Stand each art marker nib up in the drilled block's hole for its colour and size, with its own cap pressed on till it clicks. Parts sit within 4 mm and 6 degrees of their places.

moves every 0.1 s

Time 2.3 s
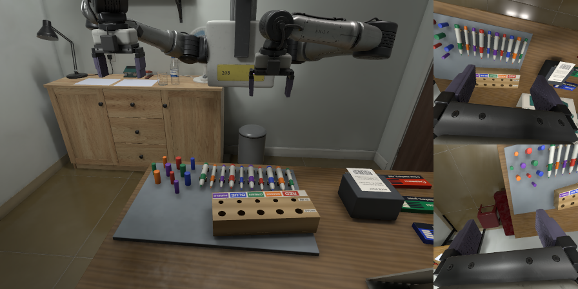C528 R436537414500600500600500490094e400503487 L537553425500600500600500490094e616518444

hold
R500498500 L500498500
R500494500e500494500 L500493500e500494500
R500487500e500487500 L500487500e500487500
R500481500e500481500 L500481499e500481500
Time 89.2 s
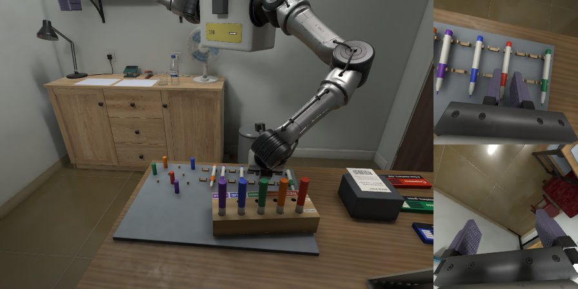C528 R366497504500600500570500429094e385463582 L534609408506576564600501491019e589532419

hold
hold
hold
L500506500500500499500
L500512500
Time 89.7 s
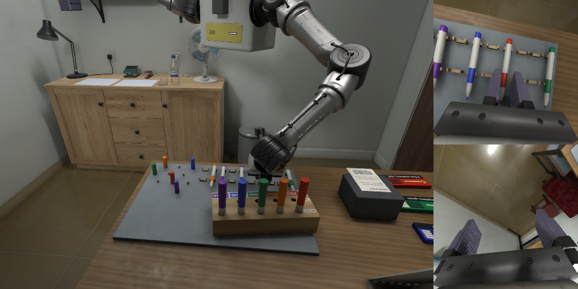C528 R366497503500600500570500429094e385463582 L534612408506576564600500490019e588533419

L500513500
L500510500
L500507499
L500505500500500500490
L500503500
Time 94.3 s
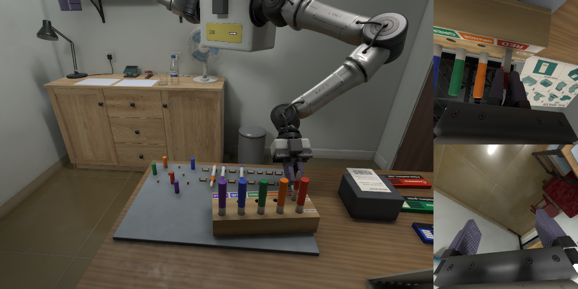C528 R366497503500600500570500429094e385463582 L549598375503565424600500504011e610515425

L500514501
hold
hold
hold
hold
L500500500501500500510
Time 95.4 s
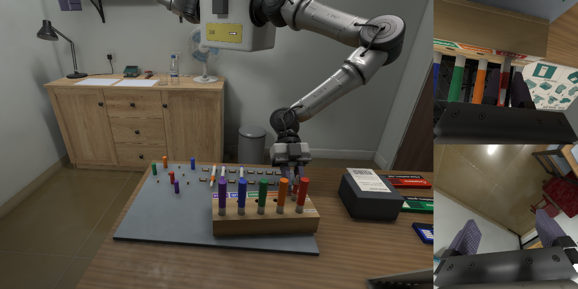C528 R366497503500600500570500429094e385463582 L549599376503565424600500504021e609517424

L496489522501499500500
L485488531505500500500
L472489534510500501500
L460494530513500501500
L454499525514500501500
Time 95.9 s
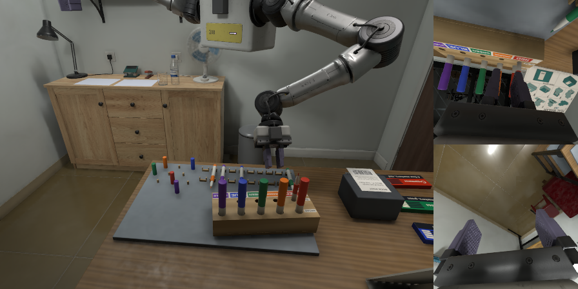C528 R366497503500600500570500429094e385463582 L536595392503576435600500504021e607518423

L451503520515500501500
L449504517515500501507
L449505515515500501500e462523489
L449506514515500501500
L449507512515500501500
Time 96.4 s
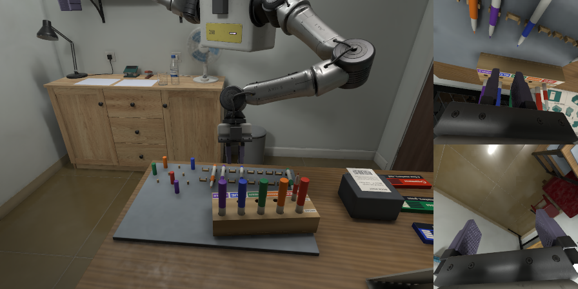C528 R366497503500600500570500429094e385463582 L509597400502591458600500505028e589530418

L449508511515500501500
L449508511515501501500
L449509511515501501500
L449510510514500501500
L449510510514500501500e451513502
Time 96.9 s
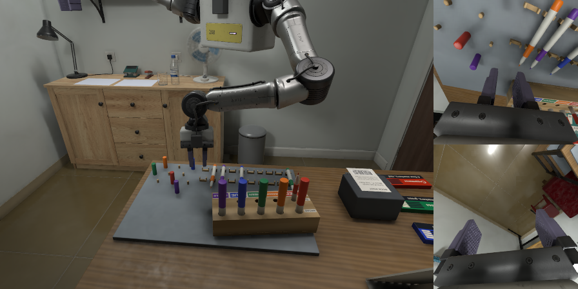C528 R366497503500600500570500429094e385463582 L482602407500599485600500504028e565541418

L450511509514500501500e450511504
L453513508512500501500e452510507
L465515506508500501500
L478514504
L491510501501500500500
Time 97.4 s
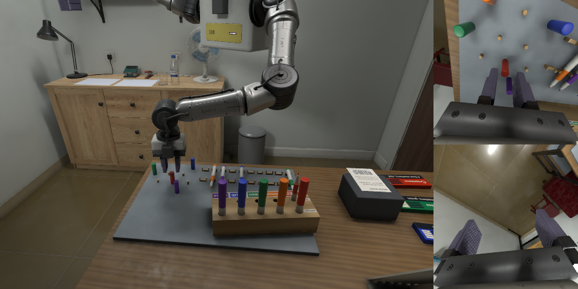C528 R366497503500600500570500429094e385463582 L463609410500600500600500504028e543546421

hold
hold
hold
L501509501
L501519501499500500500
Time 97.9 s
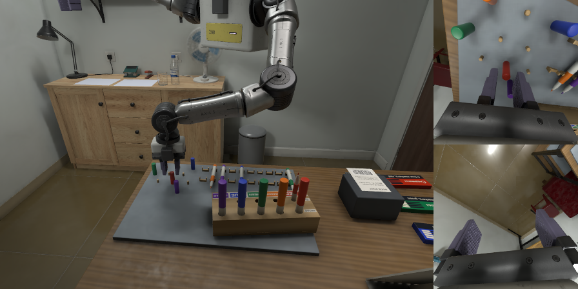C528 R366497503500600500570500429094e385463582 L463612410500600500600500504028e542547422

L501523501
L500520500500500500480
L500513500
L500506500
L500502500
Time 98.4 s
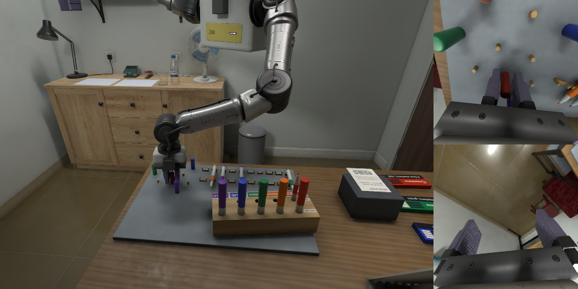C528 R366497503500600500570500429094e385463582 L463620410500600500600500504017e540551425

hold
hold
L500498500
L501486500
L505473498
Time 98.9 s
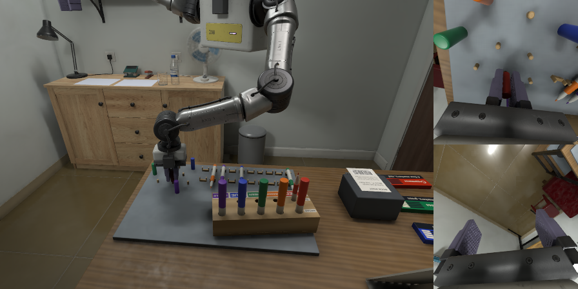C528 R366497504500600500570500429094e385463582 L463616410500600500600500504014e541550424

L517464492
L530463487
L540467483e541479484
L545472482e544478487
L547477481e545479491
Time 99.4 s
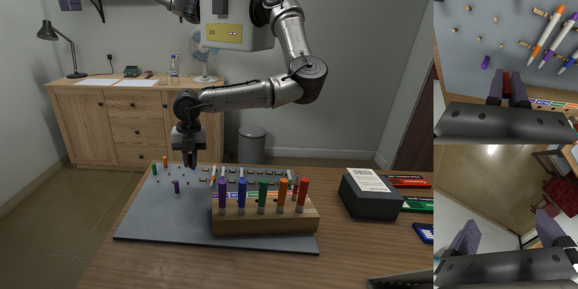C528 R366497503500600500570500429094e385463582 L482598402499600500600501504014e559540417

L547480481
L548482480
L549483480
L550485480
L550486479
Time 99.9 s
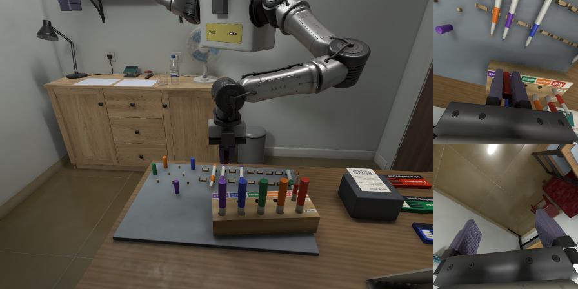C528 R366497503500600500570500429094e385463582 L508589391500600500600500504014e583529415

L550487479
L550487479
L550488480
L550489479
L550491479
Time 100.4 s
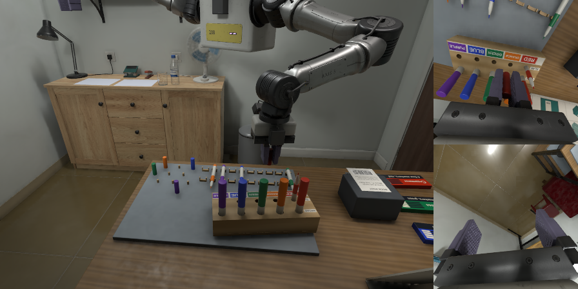C528 R366497503500600500570500429094e385463582 L535582380500600500600500504014e601516419

L548494480
L538501485
L525506490
L512506495
hold
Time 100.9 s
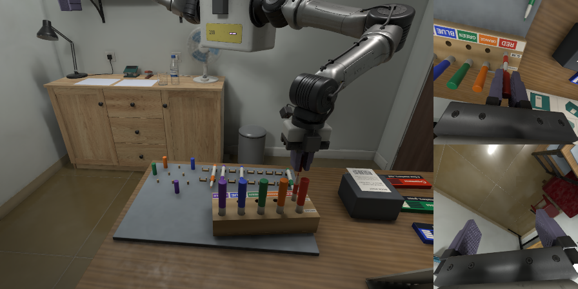C528 R366497503500600500570500429094e385463582 L549583374500600500600500504014e609509423

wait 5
L500500501
hold
hold
hold
L500504499
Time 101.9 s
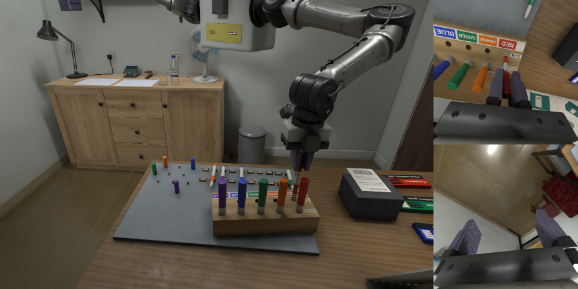C528 R366497503500600500570500429094e385463582 L549583374500600500600500504014e609509423

L499508498
L499513499
L500517499499500500500
L501518499
L500516500
